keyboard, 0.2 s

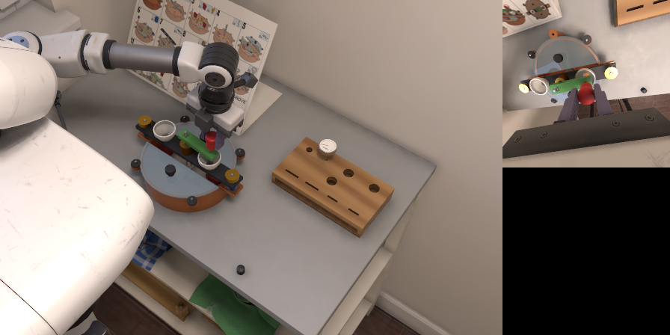R -77 936 791, -10 99 7, 79 12 -60, 28. Base. Camera 1949, 0 80 61, 100 -1 0

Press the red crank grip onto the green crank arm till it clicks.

> a2 f3 x28
